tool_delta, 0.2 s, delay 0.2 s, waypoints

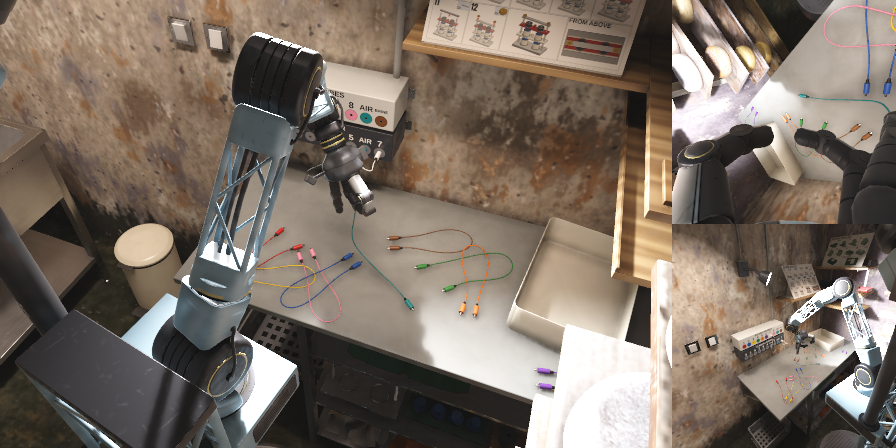R 57 950 959, 40 79 -47, -27 59 76, 25, tips 0 -25 158, 30 125 157, 0 23 160, -30 124 157. Base. Camera 1239, -1 72 70, 100 2 0

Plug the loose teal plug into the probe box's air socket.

R486492589480535557501t500500500i500500500m500501500r500500500 B500500500
